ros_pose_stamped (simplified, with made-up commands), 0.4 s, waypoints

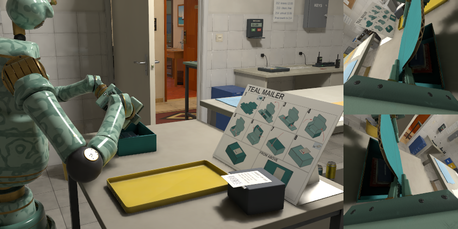R 470 -92 134, 52 73 -44, 68 -4 73, 7. L 482 73 132, 41 -80 -45, -68 6 -73, 10. Base. Camera 13 -1315 478, 44 87 -25, 89 -45 0
right_pose: {position: {x: 0.4698, y: -0.0920, z: 0.1342}, orientation: {x: -0.492, y: -0.692, z: -0.529, w: 0.002}}
right_gripper: {position: 0.0069}
left_pose: {position: {x: 0.4823, y: 0.0731, z: 0.1324}, orientation: {x: 0.443, y: -0.727, z: 0.524, w: 0.039}}
left_gripper: {position: 0.0098}
base: {forward: 0.0000, left: 0.0000, turn_left: 0.000}

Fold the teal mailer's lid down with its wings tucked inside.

right_pose: {position: {x: 0.4714, y: -0.0916, z: 0.1328}, orientation: {x: -0.493, y: -0.691, z: -0.529, w: 0.003}}
right_gripper: {position: 0.0074}
left_pose: {position: {x: 0.4906, y: 0.0934, z: 0.1373}, orientation: {x: 0.449, y: -0.724, z: 0.522, w: 0.042}}
left_gripper: {position: 0.0338}
base: {forward: 0.0000, left: -0.0001, turn_left: 0.000}
